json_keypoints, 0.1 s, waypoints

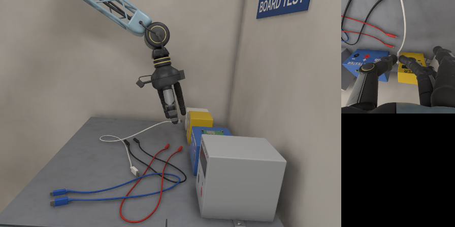R 919 -38 105, 17 -27 -95, 60 79 -12, 1, tips 0 -14 176, 30 94 176, 0 11 178, -30 95 176. Camera 413 -744 378, 55 79 -29, 83 -55 7
{"arm": {"points": [899.3, -6.1, 218.9, 912.8, -46.8, 106.4, 925.6, -29.9, 103.8], "thumb": [0.0, -13.7, 175.7], "index": [30.3, 94.2, 175.9], "middle": [0.0, 11.0, 177.8], "ring": [-30.3, 95.2, 176.2]}}

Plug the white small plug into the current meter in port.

{"arm": {"points": [895.5, -1.2, 225.1, 911.8, -46.0, 114.5, 924.3, -30.6, 112.0], "thumb": [0.0, -7.4, 173.2], "index": [30.3, 94.3, 175.8], "middle": [0.0, -0.3, 172.9], "ring": [-30.3, 94.8, 176.4]}}
